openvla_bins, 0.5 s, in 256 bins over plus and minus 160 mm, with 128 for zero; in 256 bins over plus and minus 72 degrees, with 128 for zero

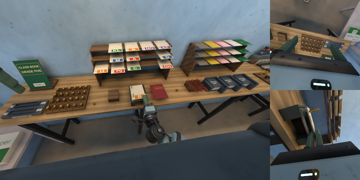R 57 48 552, -17 -74 65, 0 -66 -75, 7. L -407 3 264, 0 65 76, -99 11 -10, 110. Base. Head -8 49. Camera 1373, 0 -65 -76

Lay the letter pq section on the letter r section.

149 127 108 128 128 128 19 128 128 128 128 128 128 255 128 128 128 128 128
